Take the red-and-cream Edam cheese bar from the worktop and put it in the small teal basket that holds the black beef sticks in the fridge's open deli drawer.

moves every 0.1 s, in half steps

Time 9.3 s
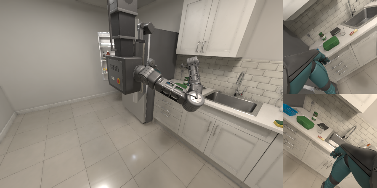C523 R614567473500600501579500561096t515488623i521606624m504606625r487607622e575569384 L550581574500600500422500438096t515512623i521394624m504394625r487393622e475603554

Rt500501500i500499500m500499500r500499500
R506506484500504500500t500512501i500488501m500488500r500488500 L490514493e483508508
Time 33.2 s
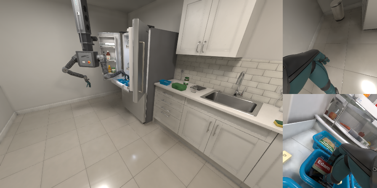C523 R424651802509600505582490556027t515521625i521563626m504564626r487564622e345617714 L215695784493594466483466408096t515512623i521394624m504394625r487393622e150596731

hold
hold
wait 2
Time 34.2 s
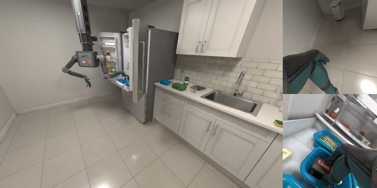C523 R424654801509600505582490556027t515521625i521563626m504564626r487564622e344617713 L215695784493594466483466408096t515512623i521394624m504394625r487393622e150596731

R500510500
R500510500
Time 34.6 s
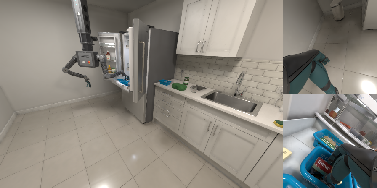C523 R424655801509600505582490556027t515521625i521563626m504564626r487564622e344617713 L215695784493594466483466408096t515512623i521394624m504394625r487393622e150596731

hold
hold
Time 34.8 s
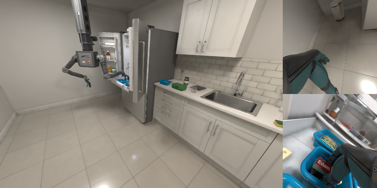C523 R424655801509600505582490556027t515521625i521563626m504564626r487564622e344617713 L215695784493594466483466408096t515512623i521394624m504394625r487393622e150596731

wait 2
Rt499509498i500495499m500498499r500499500
Rt500502500i500499500m500499500r500499500
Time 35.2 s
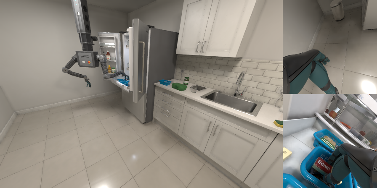C523 R424655801509600505582490556028t515521625i521564626m504564626r487564622e344617713 L215695784493594466483466408096t515512623i521394624m504394625r487393622e150596731

Rt500498500i500502500m500502500r500502500
Rt500497500i500504500m500504500r500504500
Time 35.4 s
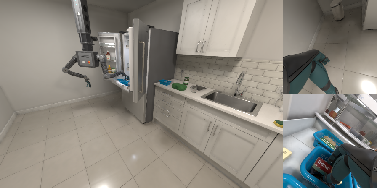C523 R424655801509600505582490556031t515519625i521565626m504565626r487565622e344617713 L215695784493594466483466408096t515512623i521394624m504394625r487393622e150596731

Rt500495500i500508500m500509500r500509500
Rt500498500m500507500r500507500
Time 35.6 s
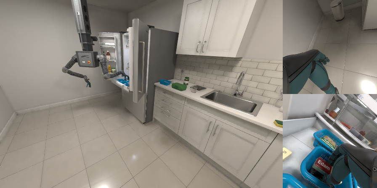C523 R424655801509600505582490556038t515517625i521570626m504570626r487570622e344617713 L215695784493594466483466408096t515512623i521394624m504394625r487393622e150596731

Rt500503500m500504500
Rt500505499
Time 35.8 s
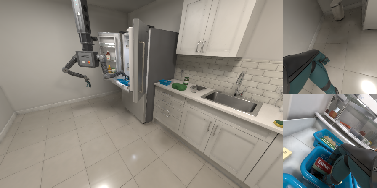C523 R424655801509600505582490556038t515518625i521572626m504571625r487572622e344617713 L215695784493594466483466408096t515512623i521394624m504394625r487393622e150596731

Rt500505499
hold
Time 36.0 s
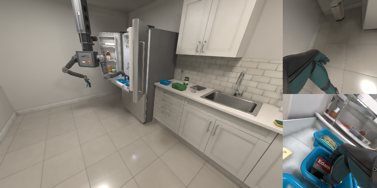C523 R424655801509600505582490556035t515521624i521572626m504571626r487573622e344617713 L215695784493594466483466408096t515512623i521394624m504394625r487393622e150596731

Rt500501500m501501500
hold
hold
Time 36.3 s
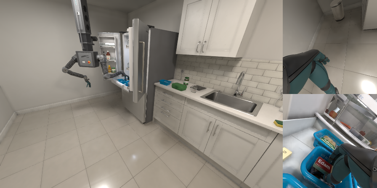C523 R424655801509600505582490556035t515522624i521572626m504572625r487573622e344617713 L215695784493594466483466408096t515512623i521394624m504394625r487393622e150596731

R500472500t500492500i500507499m500509499r500508500
R500440500t500485500i500515499m500519499r500513500
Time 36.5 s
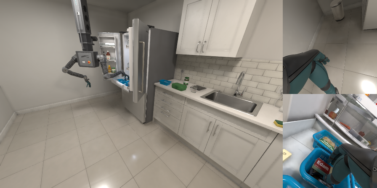C523 R424651801509599505582490556043t515518625i521576625m505577625r487577622e345617713 L215695784493594466483466408096t515512623i521394624m504394625r487393622e150596731

R498420499m500514500r500513500
R492414494m500507500
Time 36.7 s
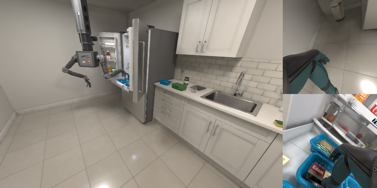C523 R424642801509599505582490556063t515508625i521586625m504588625r487585622e346616713 L215695784493594466483466408096t515512623i521394624m504394625r487393622e150596731

R475420483
R457430471m500499500
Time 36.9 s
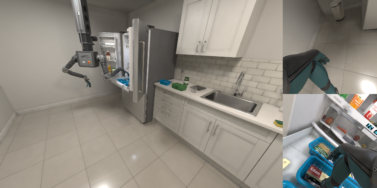C523 R420633799509599505582490556065t515507624i521587625m504588625r487587622e347616712 L215695784493594466483466408096t515512623i521394624m504394625r487393622e150596731

R443444462
R437456458e477484444
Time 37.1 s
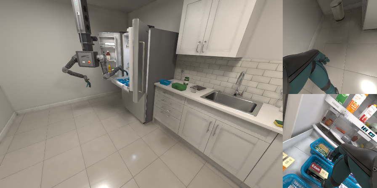C523 R414627794509599505582490556065t515507624i521587625m504587625r487587622e344616709 L215695784493594466483466408096t515512623i521394624m504394625r487393622e150596731

R442466461e489474433
R453472466e488478449
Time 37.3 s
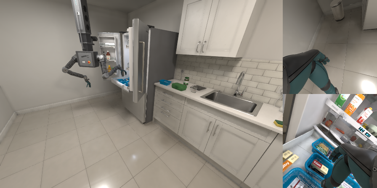C523 R408624790509599505582490556065t515507624i521587625m504587625r487587622e343613701 L215695783493594466483466408096t515512623i521394624m504394625r487393622e150595731

R473484482
R491494496
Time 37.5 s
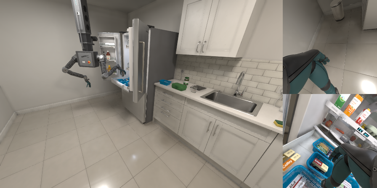C523 R405622788509599505582490556065t515507624i521587625m504587625r487587622e341611698 L215695784493594466483466408096t515512623i521394624m504394625r487393622e150595731

hold
hold
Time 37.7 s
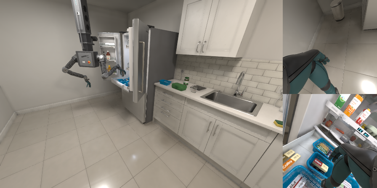C523 R406622789509599505582490556065t515507624i521587625m504587625r487587622e341611698 L215695784493594466483466408096t515512623i521394624m504394625r487393622e150595731

hold
hold
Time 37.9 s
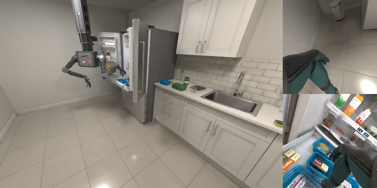C523 R406622789509600505582490556065t515507624i521587625m504587625r487587622e341612698 L215695784493594466483466408096t515512623i521394624m504394625r487393622e150595731

hold
hold
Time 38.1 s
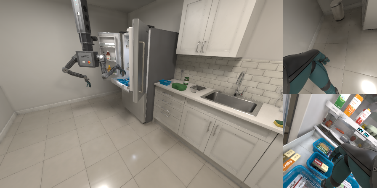C523 R406622789509600505582490556065t515507624i521587625m504587625r487587622e341612698 L215695784493594466483466408096t515512623i521394624m504394625r487393622e150595731

hold
hold
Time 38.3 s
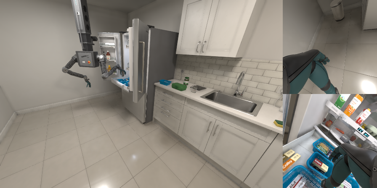C523 R406622789509600505582490556065t515507624i521587625m504587625r487587622e341612698 L215695784493594466483466408096t515512623i521394624m504394625r487393622e150595731

hold
hold
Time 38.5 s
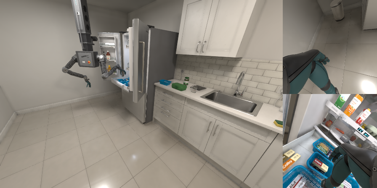C523 R406622789509600505582490556065t515507624i521587625m504587625r487587622e341612698 L215695784493594466483466408096t515512623i521394624m504394625r487393622e150595731

done
